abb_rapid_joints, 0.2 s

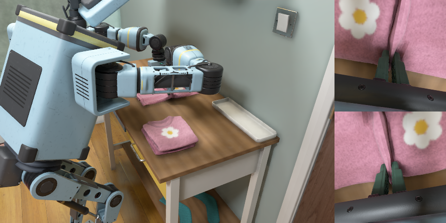R joints 115 39 -91 108 85 -78 1, 495 -126 33, 6 16 -99, 93 -36 -1, 8. L joints 115 10 -90 77 92 -81 -46, 538 -23 31, -6 -15 -99, -93 38 0, 8. Torso joints 367. Base. Camera -391 -940 659, 62 58 -52, 69 -73 1
T_ROB_R: MoveAbsJ [114.8,38.6,-90.6,108.1,85.2,-77.9,0.8], vmax, fine, tool0;
T_ROB_R: g_MoveTo 7.9;
T_ROB_L: MoveAbsJ [115.1,10.0,-90.4,76.9,92.5,-81.0,-45.9], vmax, fine, tool0;
T_ROB_L: g_MoveTo 7.5;
Set_torso [367.3];
Set_base [0.0,0.0,0.0];

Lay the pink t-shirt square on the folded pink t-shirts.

T_ROB_R: MoveAbsJ [116.7,38.5,-89.7,106.8,87.4,-79.4,-0.5], vmax, fine, tool0;
T_ROB_R: g_MoveTo 7.0;
T_ROB_L: MoveAbsJ [116.4,8.9,-89.2,74.5,93.5,-82.6,-47.1], vmax, fine, tool0;
T_ROB_L: g_MoveTo 6.6;
Set_base [-0.1,0.2,0.0];
